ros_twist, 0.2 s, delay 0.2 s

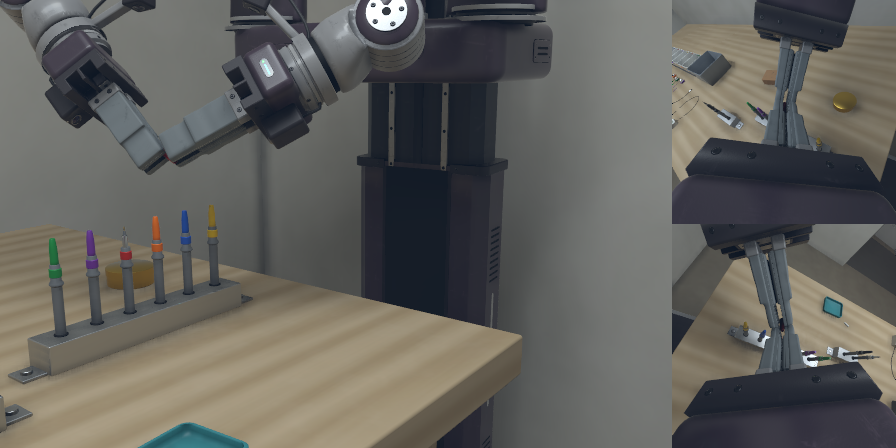R 515 33 166, 3 74 -68, 83 35 42, 6. L 501 58 174, 54 -70 -47, -83 -36 -42, 6. Camera 982 553 251, -81 -54 -22, -55 83 -1

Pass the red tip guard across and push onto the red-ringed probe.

right_twist: {linear: {x: 0.001, y: -0.002, z: -0.005}, angular: {x: 0.00, y: 0.00, z: 0.00}}
right_gripper: {position: 0.000}
left_twist: {linear: {x: -0.001, y: 0.003, z: 0.000}, angular: {x: 0.00, y: 0.00, z: 0.00}}
left_gripper: {position: 0.034}
